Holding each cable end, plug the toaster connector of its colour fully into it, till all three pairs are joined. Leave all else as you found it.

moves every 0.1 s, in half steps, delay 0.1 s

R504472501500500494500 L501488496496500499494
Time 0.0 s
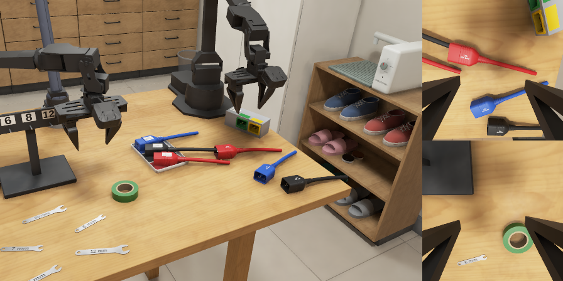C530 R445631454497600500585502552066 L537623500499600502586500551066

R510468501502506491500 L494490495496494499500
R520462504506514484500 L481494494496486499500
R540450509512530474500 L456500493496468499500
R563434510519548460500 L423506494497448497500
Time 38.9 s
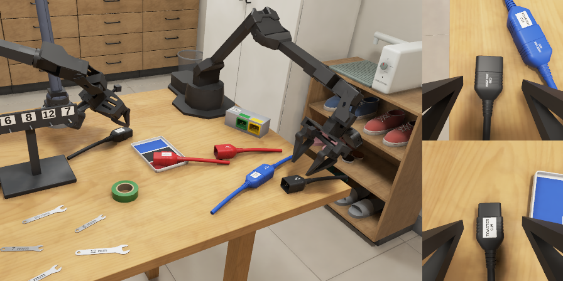C530 R450644508535585539574500433060 L570642464451584478458499591060

R503490508504502495492 L502494491496498499494
R499504507 L495508490497498500500
R495524509503504497500 L491526489
R492538509501504496500 L488540489498498499500
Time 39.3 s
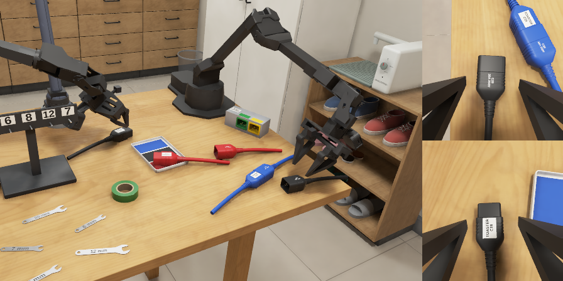C530 R450646508536585539573500432052 L570644463451584478457499590054

R494540510 L486544488
R496536510501502496500 L491540489
R499524507 L494528492
R500512506 L498516493496500499500
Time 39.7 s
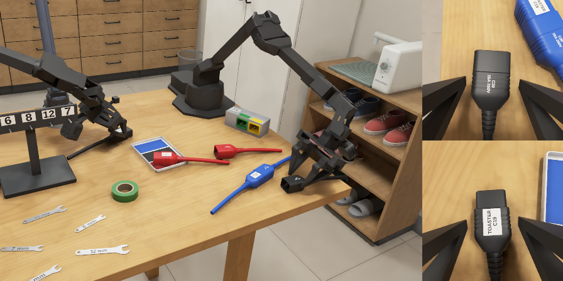C530 R449654509537585538572500430052 L569652462452585478457499590054

R503500505 L498504493
hold
hold
R503486505503498497460 L500490494496500499460
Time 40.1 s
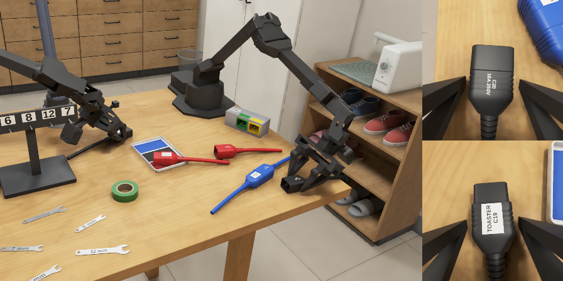C530 R448656509537585538571500430052 L569654462452585477456499590054

R503486505503498497460 L500490494496500499460
R505488504501500496460 L500488494496502499460
R505488504500500497460 L500488494497502497460
R505488504500500497464 L498488496498502499490
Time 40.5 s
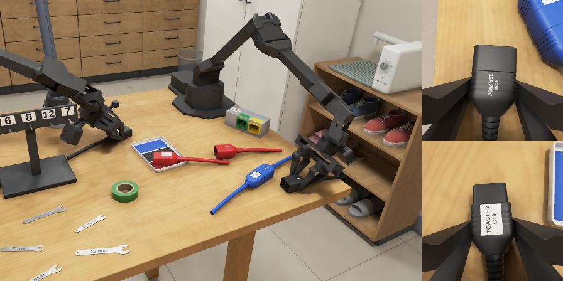C530 R448656509537584538572500430035 L569654462452584477456500590037

R503488503 L500488494498500499490
L500488494498500499490
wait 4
L505456491495500496500
L508426488492502493500
L506394487
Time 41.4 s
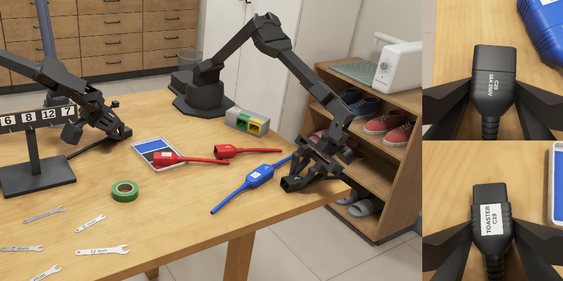C530 R448656509537584538572500430035 L568654463451584478457498590037

L499368489491500492500
L479366503
R503486503 L453384520492500493500
R505480504 L417412544494500495500
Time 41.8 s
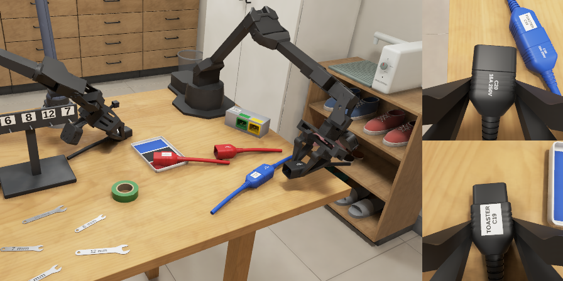C530 R448656509537584538572500430035 L566640464452585477456500590037

R506468502501500496500 L385438562495498493500
R510448501501502493500 L363454575
R515428495502506491500 L351464583494496492500
R520414477501516490500 L349472588
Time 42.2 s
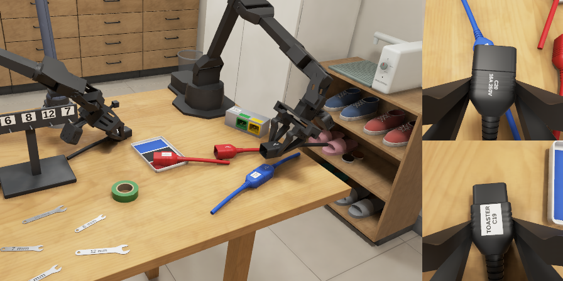C530 R448656509537585538571501430035 L547636475454586478455499590037

R527404454501528487500 L353476590495496493500
R532400433500540484500 L357480588
R537402418500548482500 L363482585497496495500
R541404419501546480500 L360484585495496496500
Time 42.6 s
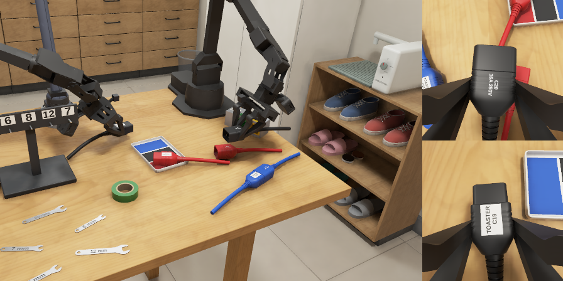C530 R451647504545584530558499418035 L525635490456587477454500589037

R545410427500540482500 L359486586495496496500
R536432449499526486500 L356490587495496496500
R528450474498516493500 L357494582497496495500
R521456491 L363500563
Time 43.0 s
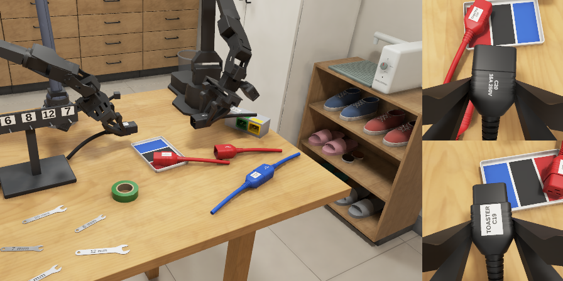C530 R455642495552583521542496410035 L502634504459588476451501587037

R518460500500502494500 L371508539495500496500
L385514504
L402516478496500499500
L422512464
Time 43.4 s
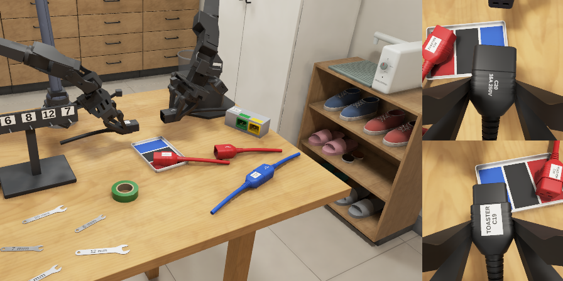C530 R455641495552583520542496409035 L483637508460589476451501587037

L439504460497500500500
L456492465
L471486472
L482484479
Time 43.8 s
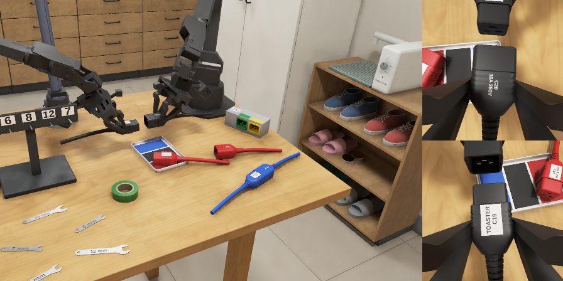C530 R455641495552583520542496409035 L475639505460589477451501587037

hold
hold
hold
R514460505502500491500 L493480483494498500500
R517450504 L490476481492498501500
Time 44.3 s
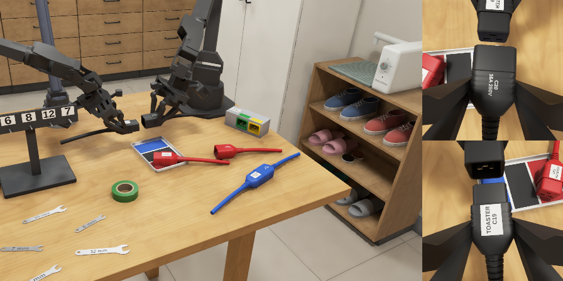C530 R455641495552583520542496409035 L475639504460589477451501587037

R519444506502498489500 L487472478490498502500
R519444506 L487472478
R516448506
L492476482
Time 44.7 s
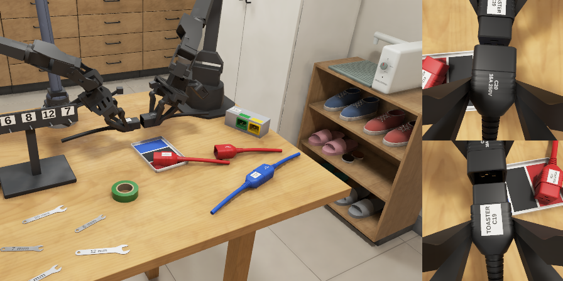C530 R456639495553583520542495409035 L474638503461589476450502587037

hold
hold
R512456505
R514454505 L491480486
R514452505 L491478486493500502500
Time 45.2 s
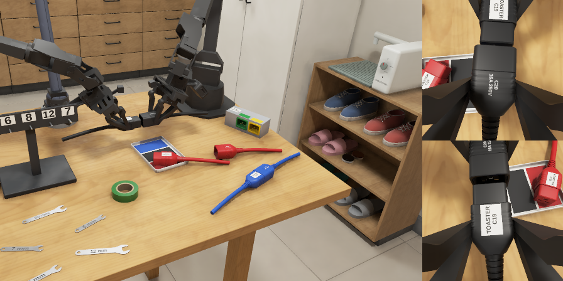C530 R457638495553583520542495409035 L473637502461589475450502587037

R514452505 L489478485
R512454505 L489478485
R512454505501500493500 L489478485
R512454505 L488478484
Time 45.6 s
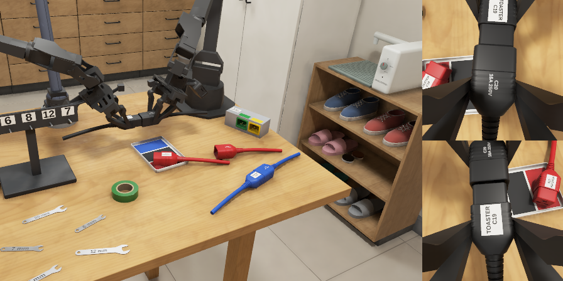C530 R457637495553582520542495410035 L473637502461588475450503587037

R512454505 L488478484
R510456506 L486476485493498502500
R512454508502500491500 L486476485
hold
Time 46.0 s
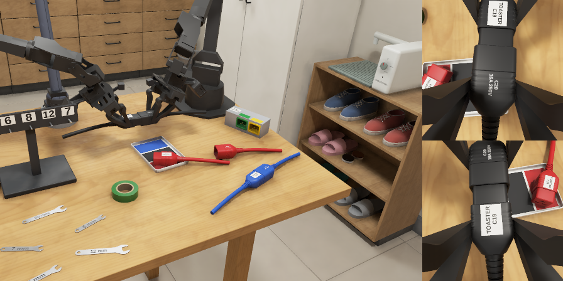C530 R457636495552583520542495410035 L472636502461588474450503587037

hold
hold
R512456513504498490500 L481480486493502505500
R513454519505498488500 L471480485493504505500
R513452525 L462480483493506505500
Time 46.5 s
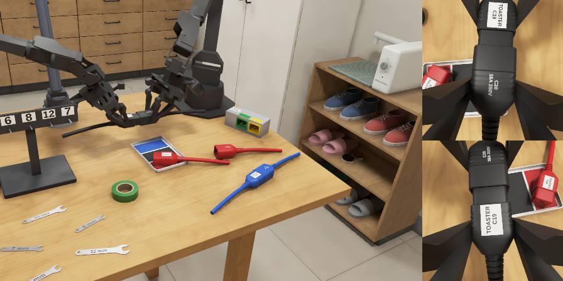C530 R457636495552583519542495410035 L472636502461588474450503586037

R515450532506496487500 L453478481492506506500
R516446540506494484500 L446474482491508508500
R518440550507494482500 L438470483
R518436555509494481500 L435466483489510509500
